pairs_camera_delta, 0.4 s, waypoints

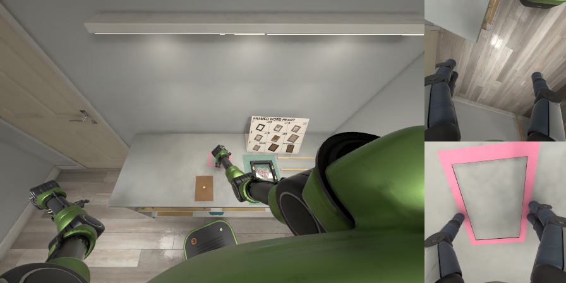R 55 140 1128, 0 58 82, -17 81 -57, 112, tips 0 -64 145, 12 64 147, -12 64 147. L -697 399 760, 0 57 82, 34 77 -54, 126, tips 0 75 145, 12 -74 147, -12 -74 147. Base. Head -20 55. Camera 1018, 0 -57 -82

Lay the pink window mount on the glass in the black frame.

R: position x=+0 y=+2 z=+2 rotation rx=-0.3 ry=+0.0 rz=+0.0 grip=-26 thumb thumb_x=+0 thumb_y=+12 thumb_z=+0 index index_x=+0 index_y=-12 index_z=+0 middle middle_x=+0 middle_y=-12 middle_z=+0 | L: position x=+0 y=-1 z=+1 | base forward=+0 left=+0 turn_left=+0.0
